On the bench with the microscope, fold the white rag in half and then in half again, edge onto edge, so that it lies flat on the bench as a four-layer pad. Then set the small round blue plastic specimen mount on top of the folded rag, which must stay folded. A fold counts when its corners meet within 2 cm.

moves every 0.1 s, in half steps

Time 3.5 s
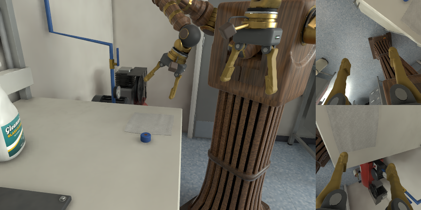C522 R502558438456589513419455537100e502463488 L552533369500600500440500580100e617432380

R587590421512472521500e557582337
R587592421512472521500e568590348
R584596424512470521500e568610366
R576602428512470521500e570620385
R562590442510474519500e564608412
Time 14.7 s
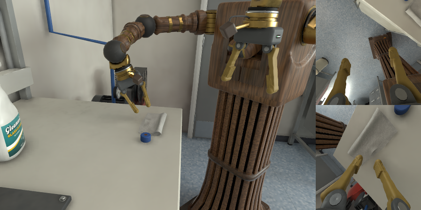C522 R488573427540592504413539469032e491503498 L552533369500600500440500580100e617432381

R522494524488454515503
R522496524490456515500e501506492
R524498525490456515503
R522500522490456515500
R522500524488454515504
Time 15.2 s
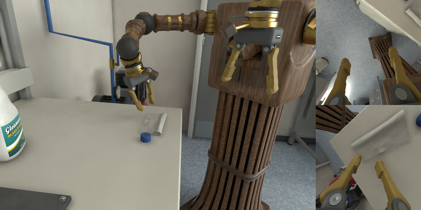C522 R492573431528596507424527441038e490501502 L552533369500600500440500580100e617433381

R522502522489454513500
R522504524491454513503
R524504523491454513500
R522506522490454515503e500508502 Le471520485
R522506522488454515500
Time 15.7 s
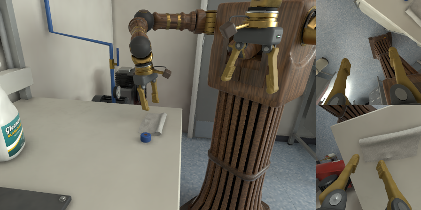C522 R496574435516598507444515418048e489499507 L552533369500600500440500580100e617432381

R522508522488454515504
R522508522488454515500
R522508520490456515503
R522508520490456515500
R520508520491458513500e499512506 Le471520485
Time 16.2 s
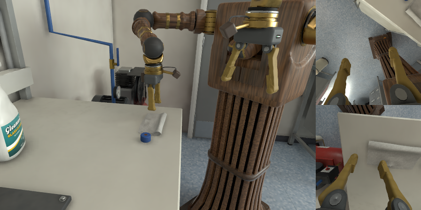C522 R500576439504600503472504404055e489498511 L552533369500600500440500580100e617432381

R514506516493468509500
hold
R506500505
hold
hold
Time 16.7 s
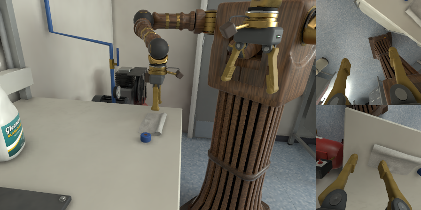C522 R501576441500600500485500401055e489499514 L552533369500600500440500580100e617432381

hold
R508518501500504500500
R514536499500508500500
R514546499
R512540501500508502500
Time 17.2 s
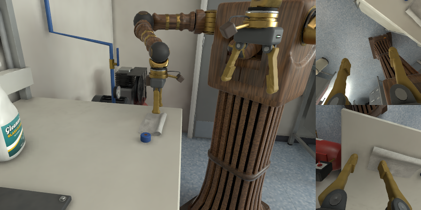C522 R502581441500600500482500402055e489500512 L552533369500600500440500580100e617432381

R520526498500518502500
R533512495500530502500e503524472
R543504490500542500500
R549502489500546500500
R550502487500548498500
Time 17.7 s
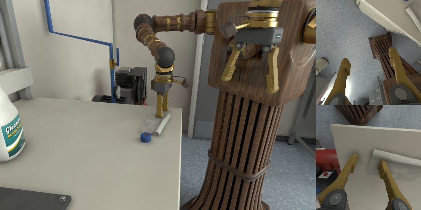C522 R508584439499600499463499407055e489503509 L552532369500600500440500580100e617432381

R550502485502548498500
R548502483502550498500e507520454
R546502481502550500500e509524451
R544502479502550500500 L502498502
R545502477500548500500
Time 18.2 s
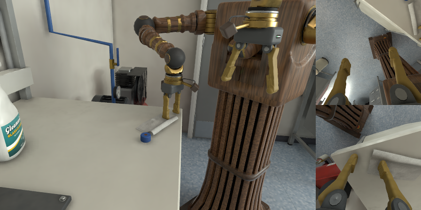C522 R516584435499600500435499424055e490505503 L552532369500600500440500580100e617432381

R543502474500548498500
R541502472500548498500
R537502472502550498500e513520451
R535502470502550498500e515524451
R533502469502550498500
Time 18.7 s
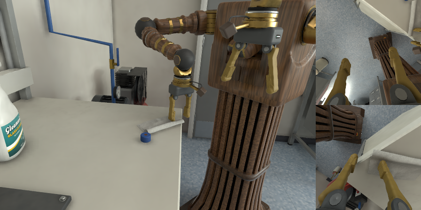C522 R523584429500600500413500450055e492507495 L552533369500600500440500580100e617432381

R531502469500548502497
R523506472495542512500
R517510476491534525494
R510512481490530535500e522512446
R508514483492528541496e527512438
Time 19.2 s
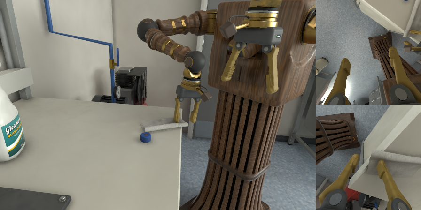C522 R527584424489599497404489476048e495508486 L552533369500600500440500580100e617432381

R504512482493528544500e533520433
R504512482493526544497
R502512482495526546500
R502512484497526546497
R499510486499526546500
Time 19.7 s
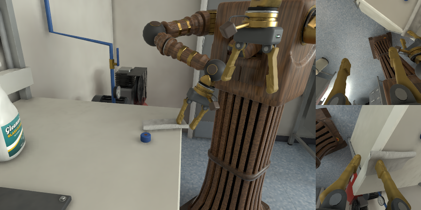C522 R527586420459591498409459495039e502510472 L552532369500600500440500580100e617432381

R499510486501526544496
R499508488501526544500e564510424
R499508488503526545496e570502423
R499506488505526545500e574502427
R499506490506524541484
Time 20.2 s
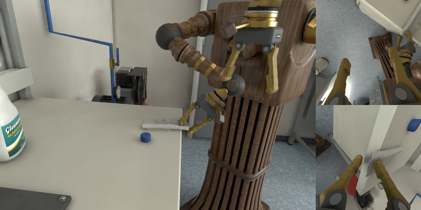C522 R526587417433574508427432509032e515511457 L552532369500600500440500580100e617432381

R499498494505518529500
R498496500503510514475
R494492503
R489486505e494482501
R491486505e492480503
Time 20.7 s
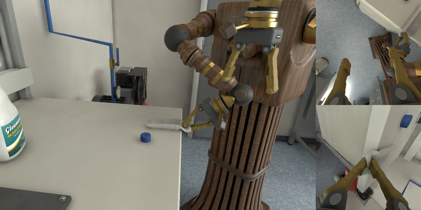C522 R526586416425564515437423513001e521511452 L552533369500600500440500580100e617432381

hold
hold
hold
hold
hold
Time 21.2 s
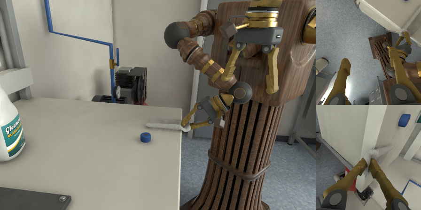C522 R525585416425565515437424513001e521509452 L552532369500600500440500580100e617432381

R498494504499500488500
R496488504496498477500
R491482505495496467500
R492480503494494463500
R494480503494494461500
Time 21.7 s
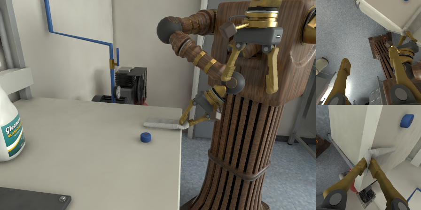C522 R524583416435575512426434513001e515505456 L552533369500600500440500580100e617432381

R496480504492494461500
R498478502492494461500e445490563
R498478504492494459500
R492480503492496457500
R485480504493498453500
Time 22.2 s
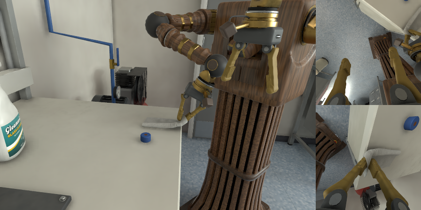C522 R522579417460592506409460512001e504501468 L552533369500600500440500580100e617432381

R483480506493498451500
R481480506493498449500
R481480506491498449500
R481480506492500447500e471528569
R481480506492500447500e478536560
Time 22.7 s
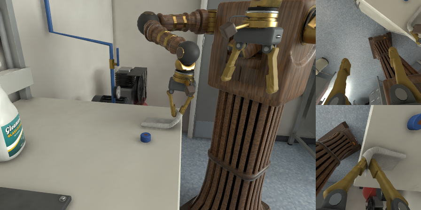C522 R518575417494600501401494513001e495501484 L552533369500600500440500580100e617432381

R481482506494500447500
R479488508493498449500
R477494508493498449500
R475500507491498449500
R473500507492498447500
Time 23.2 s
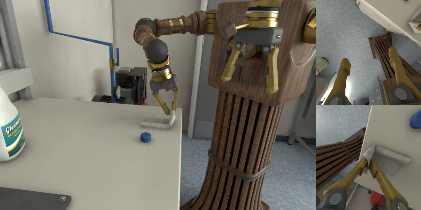C522 R513574418530595497405530511001e492507495 L552533369500600500440500580100e617432381

R473502507492498447500
R473502509493498449500
R473506509495498453500e519556474
R471508509495498455500
R471512511496498457500
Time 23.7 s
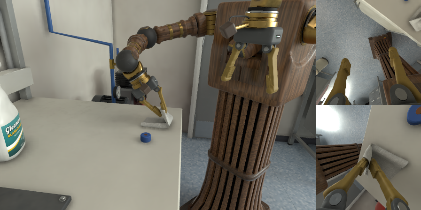C522 R506575419560580494421561508001e493515498 L552533369500600500440500580100e617432381

R473512511496498461500
R481508510497498472500
hold
hold
hold
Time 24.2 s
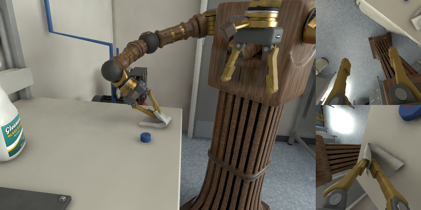C522 R503577420572569494431572506001e495520494 L552532369500600500440500580100e617432381

hold
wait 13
R497500506
R489504507500502498500
R481506508
R481508510
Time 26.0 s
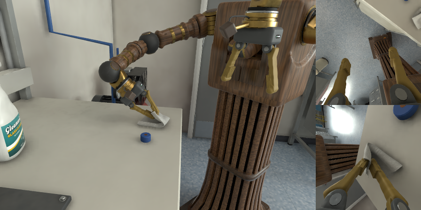C522 R500577420573568493432573507001e495521493 L552533369500600500440500580100e617432381

R483508510498500498500
R485508510498498498500
R487506511498498496500
R489504511
hold
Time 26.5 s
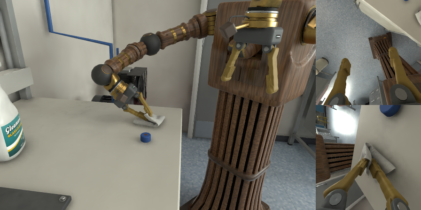C522 R495579421574567493434574507001e497521489 L552533369500600500440500580100e617432381

hold
hold
R519494506
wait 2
R519494510
R514492516498496500500
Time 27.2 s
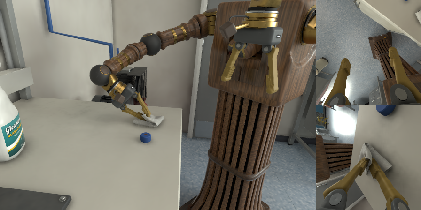C522 R493580421574567492434574508001e497521488 L552533369500600500440500580100e617432381

R510492519498498500500
R508492521
R506492519
R506492517498498500500
R504492515
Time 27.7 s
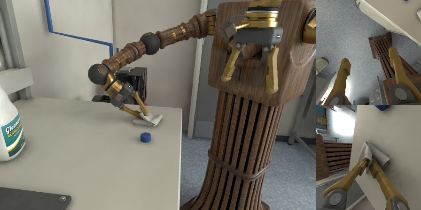C522 R491580424574567491434575508001e496521490 L552533369500600500440500580100e617432381

R506492515
hold
R517494508500496500500
R521494506
hold
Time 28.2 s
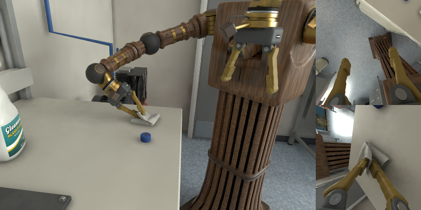C522 R488580425574567490434575509001e496521490 L552533369500600500440500580100e617432381

hold
R517488506498494502500
R511486507499494506500
R505486509499492508500
R503488510501492510500
R503492512501492510500
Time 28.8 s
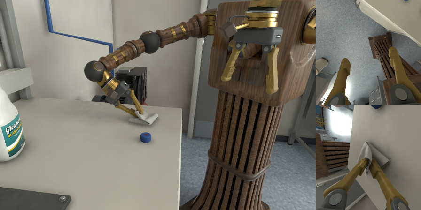C522 R486579426572569491431572509001e496519489 L552533369500600500440500580100e617432381

R505496513501492510500
R511498511
R515496508
hold
hold
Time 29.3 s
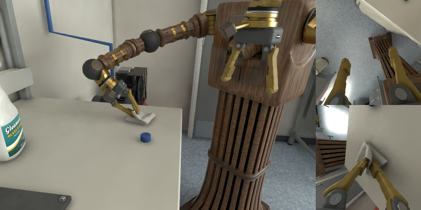C522 R483579427569572493428569509001e496518488 L552533369500600500440500580100e617432381

hold
hold
hold
hold
R527494507
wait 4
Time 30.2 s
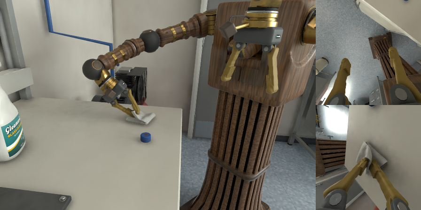C522 R483579427569572493428569509001e496518488 L552533369500600500440500580100e617432381

R527496509498500498500
R527498513497504494513
R523494514497504494500
R517488512
R501484510501498508500
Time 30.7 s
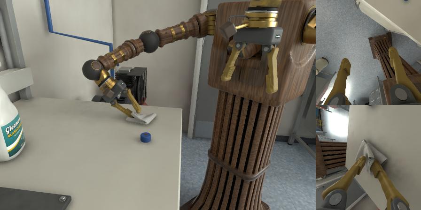C522 R482579428570570489430571511015e495519491 L552533369500600500440500580100e617432381

R487484509504496523500
R471482511506496537500
R465478512507498545504
R471472507509504549500e492468503
R494464497511510549507
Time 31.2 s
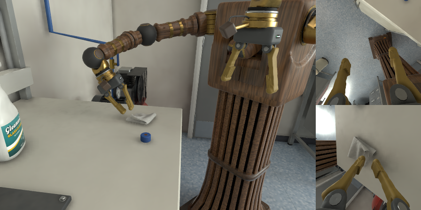C522 R474576429550586492415550516021e493512495 L552533369500600500440500580100e617432381

R517466488511514549500
R534474479511516547504
R539488474511518547500
R543496470513518548504
R543502470513516548500
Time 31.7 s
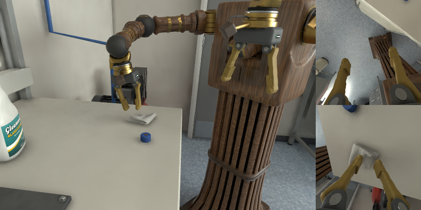C522 R480573424518598496406518528030e490504501 L552533369500600500440500580100e617432381

R543504472511516545500
R532504481507512533500
hold
hold
hold
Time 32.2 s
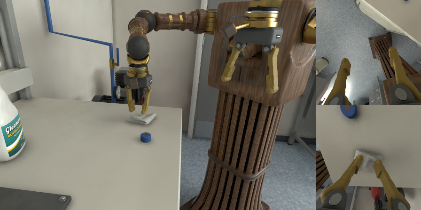C522 R484574421500600500406500535030e491499497 L552533369500600500440500580100e617432381

hold
hold
R506516501502500500500e509530473
R508532499
R506542501
R500540504
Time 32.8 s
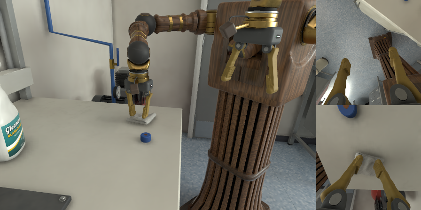C522 R485578420500600501406500535030e491502495 L552533369500600500440500580100e617432381

R495532506
R495526508
R500516504
hold
hold
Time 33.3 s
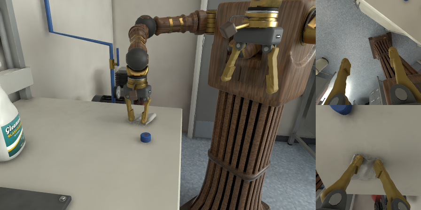C522 R484583421500600500406500535030e492504495 L552533369500600500440500580100e617432381

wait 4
R502498502
hold
hold
hold
R502474502
R504450496500500500506
R514436467e514490447
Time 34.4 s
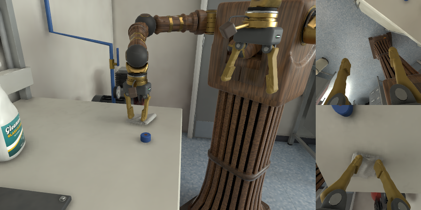C522 R484579420500600500406500535036e491503495 L552533369500600500440500580100e617432381

R527442432500500500511e527496412
R539462401e545510382
R542478386500500500506e559518359
R545496380e576528351
R544506388e585534358
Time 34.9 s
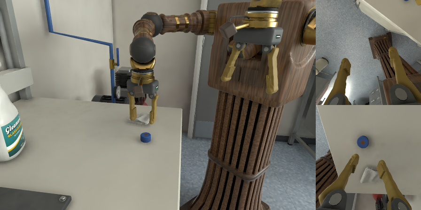C522 R490573400501600501406500535049e498501478 L552533369500600500440500580100e617433381

R535506419
R523504456
hold
hold
hold
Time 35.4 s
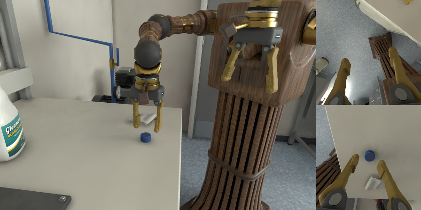C522 R493574392501600501406500535049e505503467 L552532369500600500440500580100e617432381

hold
hold
hold
R501496506
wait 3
R504498504
hold
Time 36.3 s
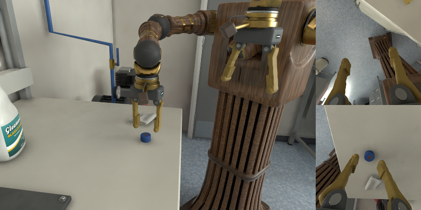C522 R493574391501600501406500535049e505503467 L552533369500600500440500580100e617433381

hold
R503514506
R503530506
R501544506500500502500
R501546506
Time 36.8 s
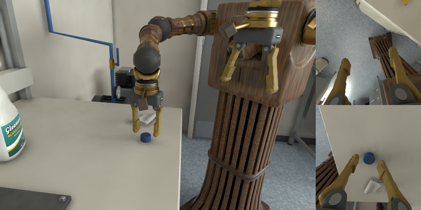C522 R493579391500600501406500535049e505505467 L552533369500600500440500580100e617433381

R501534506
R503518506
hold
R506498505500500502473
hold
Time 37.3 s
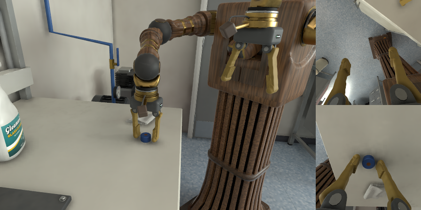C522 R492582391500600501406500535036e506507466 L552533369500600500440500580100e617433381

hold
R503496506
hold
hold
R505496507500500500490
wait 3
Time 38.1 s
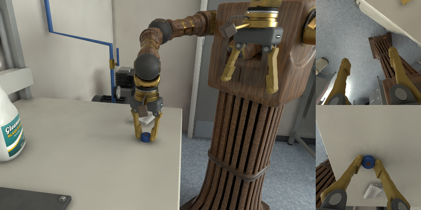C522 R493582392500600501406499535029e506507466 L552533369500600500440500580100e617433381

hold
hold
hold
hold
R501466526
R499436550e476480536
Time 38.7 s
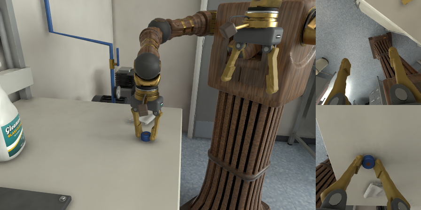C522 R492581393499600501406499535029e506507467 L552533369500600500440500580100e617433381

R495422582 Le470518481
R495432604
R493458620
R493476626
R492500630
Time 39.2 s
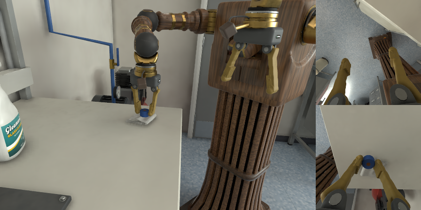C522 R490570413499600500406499535029e494499487 L552533369500600500440500580100e617432380

R493516624e474510590
R497518590e486518559
R501514552
R502504520500500500500
R503500506
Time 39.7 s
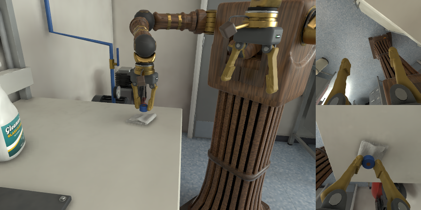C522 R489573427500600500406499535029e490499502 L552533369500600500440500580100e617432380

hold
hold
R501496490500514500500
R499494474500528498500
R496494461500540500500
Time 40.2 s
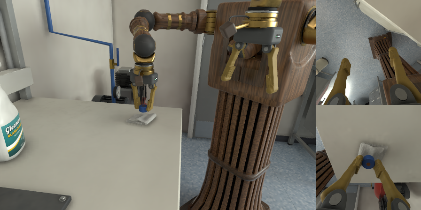C522 R489573424500600500409500542029e490499501 L552532369500600500440500580100e617432380

R494494457500544500500
R494496457500544500500
R494496457500544500500e519520436 Le471520485
R494498457500544500500e521522432
R496500457500546502500e523524434
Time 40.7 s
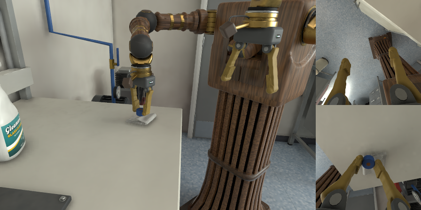C522 R487572415500600501426500568029e492499492 L552532369500600500440500580100e617432380

R494502459500546502500
R496504459498546502500
R496506459498546500500
R496512459498546500500
R496518463500546500500
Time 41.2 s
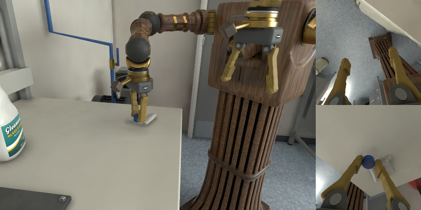C522 R485574406501600500452500588029e496500483 L552533369500600500440500580100e617432380

R497524468500544502500
R500530478500544502500e533542439
R501534486500542502500e532544449
R503532494500532500500
R502528498500518500515
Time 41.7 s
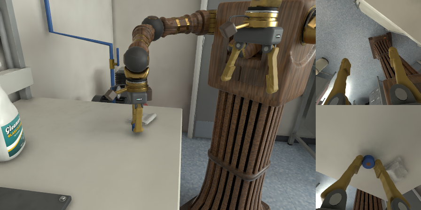C522 R485580402500600501478499597029e499505476 L552532369500600500440500580100e617432380

R504518502
hold
hold
R504494504
R504470504
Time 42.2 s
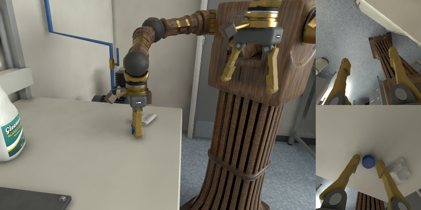C522 R485582402501600501479500598044e500506476 L552533369500600500440500580100e617432380

R503446510500502504495
R496442540497508514500e483476524
R490456573493518525491e467474561
R485478605492524535500e463476589 Le471522485
R484492617490528539495e466480593
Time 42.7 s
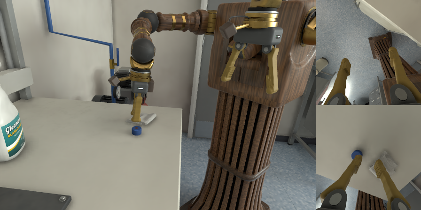C522 R483574412487599498488501599031e494499487 L552532369500600500440500580100e618433380

R485508619492528541500e475486586
R488520613492528539500e483500569
R493520582495520528500e490512541
R497512548496512516500e496514518
Re500514496
